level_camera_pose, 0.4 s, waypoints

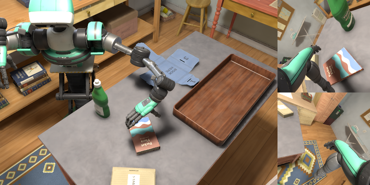R -557 695 724, 0 100 0, 2 0 -100, 96, tips 15 -12 123, 21 106 124, 4 106 125, -13 107 122, -28 104 102. L 22 891 627, 6 97 -21, 96 0 29, 96, tips 15 31 112, 21 -124 112, 4 -124 113, -13 -125 110, -29 -120 90. Base. Camera 1967, 0 74 67, 100 0 0
R361674431500600500502500400096t500500500i500500500m500500500r500500500l500500500 L506723407506597479596500529096t500500500i500500500m500500500r500500500l500500500 B500500500

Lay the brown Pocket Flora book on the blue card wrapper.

L506738406506597479596500529096l500499499
